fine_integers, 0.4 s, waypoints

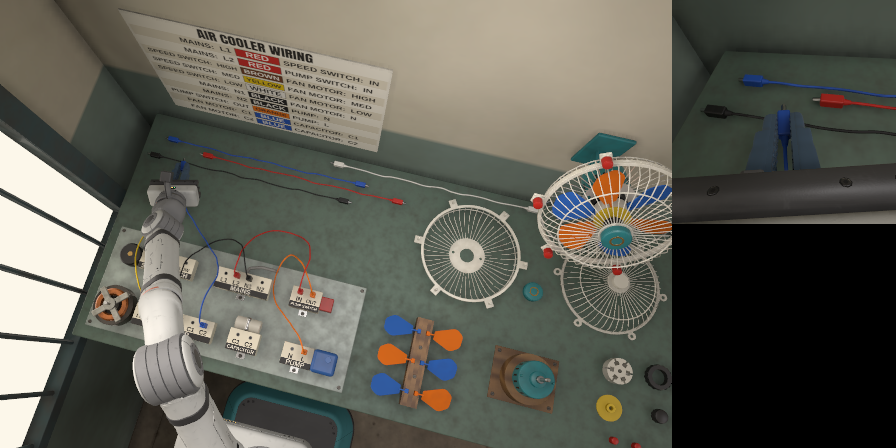R 736 371 42, 82 23 -52, 24 -97 -4, 11. Base. Camera 359 -116 1255, 26 6 -96, 24 -97 0
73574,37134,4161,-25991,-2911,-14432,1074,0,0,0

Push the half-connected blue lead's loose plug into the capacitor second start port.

71829,35591,8148,-25195,1347,-13739,0,0,1,0
